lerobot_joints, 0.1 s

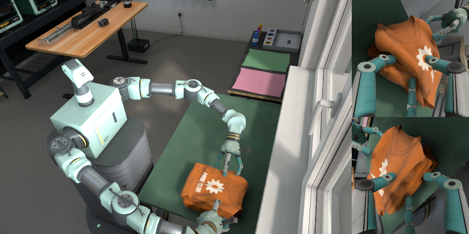R joints 83 20 -95 29 -65 95 -122, 663 -127 72, -3 76 -65, 3 -65 -76, 69, tips 0 -43 147, 35 20 146, -40 19 147. L joints 86 26 -98 55 -54 69 -98, 650 58 92, 4 -80 -60, 2 -60 80, 67, tips 0 43 147, 37 -20 146, -36 -15 146. Torso joints 250. Base. Camera 796 -624 1094, -35 64 -68, 91 40 -9
{"right_j1.pos": 83.2, "right_j2.pos": 20.5, "right_j3.pos": -94.6, "right_j4.pos": 28.8, "right_j5.pos": -65.3, "right_j6.pos": 95.4, "right_j7.pos": -122.1, "right_grip.pos": 48, "right_thumb_x.pos": 0.0, "right_thumb_y.pos": -42.7, "right_thumb_z.pos": 146.9, "right_index_x.pos": 35.1, "right_index_y.pos": 19.5, "right_index_z.pos": 146.2, "right_middle_x.pos": -39.7, "right_middle_y.pos": 18.7, "right_middle_z.pos": 147.3, "left_j1.pos": 85.7, "left_j2.pos": 26.1, "left_j3.pos": -97.9, "left_j4.pos": 54.7, "left_j5.pos": -53.8, "left_j6.pos": 68.8, "left_j7.pos": -98.2, "left_grip.pos": 47, "left_thumb_x.pos": 0.0, "left_thumb_y.pos": 43.0, "left_thumb_z.pos": 146.6, "left_index_x.pos": 37.1, "left_index_y.pos": -20.5, "left_index_z.pos": 145.9, "left_middle_x.pos": -36.0, "left_middle_y.pos": -15.2, "left_middle_z.pos": 146.3, "t1.pos": 249.8, "forward.pos": 0.0, "left.pos": 0.0, "turn_left.pos": 0.0}

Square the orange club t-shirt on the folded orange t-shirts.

{"right_j1.pos": 83.1, "right_j2.pos": 20.3, "right_j3.pos": -94.4, "right_j4.pos": 28.6, "right_j5.pos": -65.1, "right_j6.pos": 95.5, "right_j7.pos": -122.3, "right_grip.pos": 48, "right_thumb_x.pos": 0.0, "right_thumb_y.pos": -43.2, "right_thumb_z.pos": 147.0, "right_index_x.pos": 35.1, "right_index_y.pos": 17.5, "right_index_z.pos": 146.2, "right_middle_x.pos": -38.9, "right_middle_y.pos": 18.4, "right_middle_z.pos": 146.3, "left_j1.pos": 85.4, "left_j2.pos": 25.7, "left_j3.pos": -97.8, "left_j4.pos": 53.9, "left_j5.pos": -53.6, "left_j6.pos": 69.4, "left_j7.pos": -98.6, "left_grip.pos": 51, "left_thumb_x.pos": 0.0, "left_thumb_y.pos": 43.2, "left_thumb_z.pos": 146.6, "left_index_x.pos": 39.2, "left_index_y.pos": -25.5, "left_index_z.pos": 147.9, "left_middle_x.pos": -37.0, "left_middle_y.pos": -19.8, "left_middle_z.pos": 147.2, "t1.pos": 249.8, "forward.pos": 0.0, "left.pos": 0.0, "turn_left.pos": 0.0}
